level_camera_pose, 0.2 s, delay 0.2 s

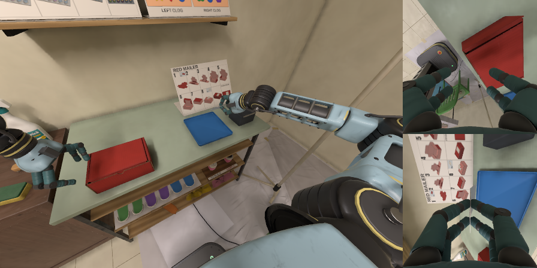R 117 347 558, -39 56 73, 27 83 -49, 0, tips 19 -4 130, 19 7 130, -19 5 130, -19 -6 130. L -387 384 222, 23 97 12, 2 -13 99, 59, tips 19 38 120, 19 -37 120, -19 -38 120, -19 38 120. Base. Head -29 45. Camera 549, 1 70 72, 100 -1 0
R529587390461556573527583451000t500500500i500500500m500500500r500500500 L403596306523597512502487599059t500500500i500500500m500500500r500500500 B500500500 E500500

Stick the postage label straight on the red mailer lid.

R497586367460556573526583451000t500511494i500484492m500484491r500516491 L395597315525596513480492598087t500513511i500484512m500485511r500515511 E501500
